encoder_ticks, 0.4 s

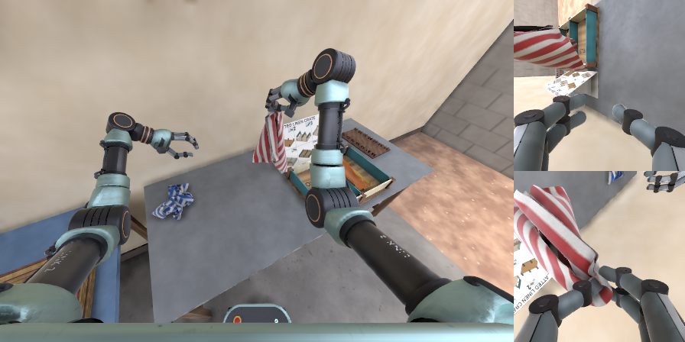R joints 55 -11 89 19 -102 -63, 689 -57 560, 56 49 -67, -3 82 57, 0, tips 0 -4 141, 12 7 145, -12 7 144. L joints 46 24 62 67 -96 -67, 666 267 388, 27 -72 -64, -26 58 -77, 30, tips 0 24 146, 12 -23 147, -12 -23 147. Torso joints 872. Base. Head 0 48. Camera 132 1 852, 67 0 -74, 0 -100 0
2670,1928,3056,2269,891,1331,0,0,-4,141,12,7,145,-12,7,144,2573,2315,2751,2811,957,1287,30,0,24,146,12,-23,147,-12,-23,147,872,0,0,2048,2048,2594

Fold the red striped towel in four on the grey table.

2654,1932,3093,2304,866,1510,0,0,16,129,12,-11,136,-12,-10,135,2544,2326,2712,2880,954,1414,30,0,24,146,12,-23,147,-12,-23,147,872,0,0,2048,2048,2594
